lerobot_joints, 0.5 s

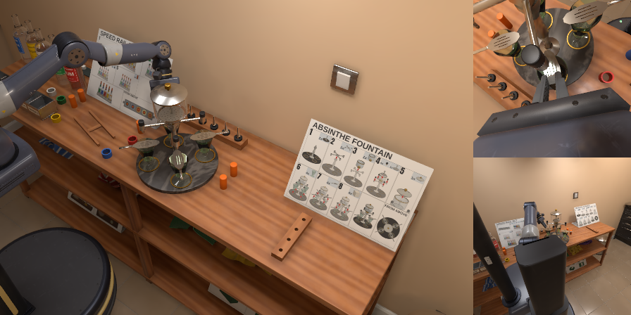R joints 18 77 29 -30 89 -62, 610 -299 161, -36 -41 -84, -74 67 0, 15. Torso joints 582. Base. Camera -371 -1313 1290, 58 41 -71, 58 -82 0
{"j1.pos": 18.2, "j2.pos": 76.9, "j3.pos": 28.8, "j4.pos": -30.2, "j5.pos": 88.9, "j6.pos": -61.7, "grip.pos": 14, "t1.pos": 582.3, "forward.pos": 0.0, "left.pos": 0.0, "turn_left.pos": 0.0}

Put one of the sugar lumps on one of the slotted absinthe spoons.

{"j1.pos": 18.6, "j2.pos": 77.0, "j3.pos": 30.0, "j4.pos": -30.3, "j5.pos": 87.7, "j6.pos": -61.5, "grip.pos": 10, "t1.pos": 582.2, "forward.pos": 0.0, "left.pos": -0.1, "turn_left.pos": 0.0}
